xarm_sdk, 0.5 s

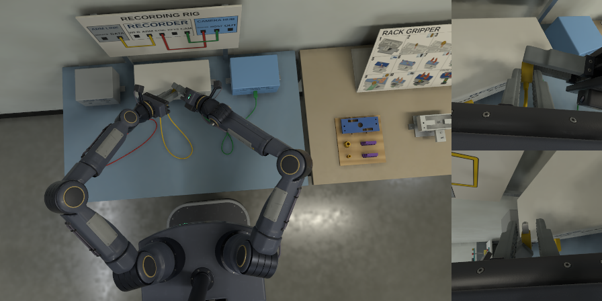R 697 24 151, 64 68 -36, -3 -44 -90, 25. L 675 47 150, 53 -64 -56, -51 -77 40, 15. Base. Camera 302 -122 1378, 11 -1 -99, -10 -100 0
right.set_servo_cartesian([697.3, 24.1, 150.5, -111.8, -15.3, -37.2])
right.set_gripper_position(191)
left.set_servo_cartesian([674.7, 46.7, 150.1, 144.6, -46.8, -6.1])
left.set_gripper_position(114)
base.move(0.0, 0.0, 0.0)

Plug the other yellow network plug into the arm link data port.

right.set_servo_cartesian([663.9, -12.7, 179.6, -111.8, -15.4, -37.2])
left.set_servo_cartesian([670.8, 61.8, 144.8, 146.0, -46.5, -6.2])
left.set_gripper_position(0)
